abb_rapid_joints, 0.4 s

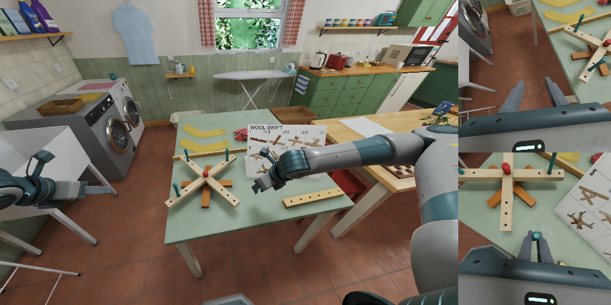R joints 89 56 -106 137 -128 65 64, 521 -203 136, 41 20 -89, 44 -90 0, 13. L joints 22 69 -14 135 -121 83 39, 543 391 220, 58 -9 -81, -14 -99 0, 56. Torso joints 722. Base. Head -10 40. Camera 138 -14 677, 75 -13 -65, -17 -98 0
T_ROB_R: MoveAbsJ [88.7,55.7,-106.3,136.5,-128.0,65.0,64.1], vmax, fine, tool0;
T_ROB_R: g_MoveTo 12.6;
T_ROB_L: MoveAbsJ [22.4,68.5,-14.2,134.6,-121.1,82.6,39.1], vmax, fine, tool0;
T_ROB_L: g_MoveTo 56.2;
Set_torso [722.3];
Set_base [0.0,0.0,0.0];
Set_head [-10.0,40.1];

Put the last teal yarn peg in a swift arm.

T_ROB_R: MoveAbsJ [88.3,38.7,-103.0,132.1,-127.0,71.1,73.1], vmax, fine, tool0;
T_ROB_R: g_MoveTo 0.4;
T_ROB_L: MoveAbsJ [22.7,68.6,-14.1,134.7,-120.7,82.8,39.1], vmax, fine, tool0;
Set_torso [719.9];
Set_head [-10.0,40.0];
